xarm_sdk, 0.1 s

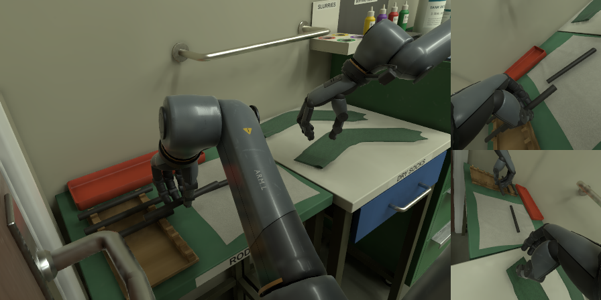R 454 -113 101, 0 -2 -100, 84 54 -1, 31, tips 17 23 123, 26 71 124, 6 71 125, -15 71 121. L 545 223 66, -1 1 -100, -98 19 1, 10, tips 17 -33 123, 25 -59 124, 6 -59 124, -14 -58 121. Camera 125 480 425, 66 -58 -48, -69 -72 -7
right.set_servo_cartesian([454.4, -112.5, 101.5, -179.4, 0.9, 123.0])
right.set_gripper_position(277)
right.move_thumb(17.2, 22.9, 123.5)
right.move_index(25.7, 70.6, 124.5)
right.move_middle(5.6, 70.9, 124.7)
right.move_ring(-14.7, 71.2, 121.2)
left.set_servo_cartesian([544.7, 222.6, 65.6, 179.5, 0.4, -101.2])
left.set_gripper_position(85)
left.move_thumb(17.0, -33.0, 122.9)
left.move_index(24.6, -58.9, 124.2)
left.move_middle(5.6, -59.3, 123.9)
left.move_ring(-13.5, -57.5, 121.1)

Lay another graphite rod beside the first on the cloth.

right.set_servo_cartesian([454.2, -111.8, 101.7, -179.5, 0.9, 123.0])
right.set_gripper_position(278)
right.move_thumb(17.1, 22.8, 123.5)
right.move_index(25.8, 70.1, 124.7)
right.move_middle(5.6, 70.7, 124.7)
right.move_ring(-15.1, 71.1, 121.2)
left.set_servo_cartesian([549.4, 171.3, 66.4, 179.5, 0.0, -102.3])
left.set_gripper_position(0)
left.move_thumb(17.9, -44.1, 119.5)
left.move_index(24.1, -53.4, 122.2)
left.move_middle(5.6, -58.5, 122.8)
left.move_ring(-13.5, -55.7, 120.4)
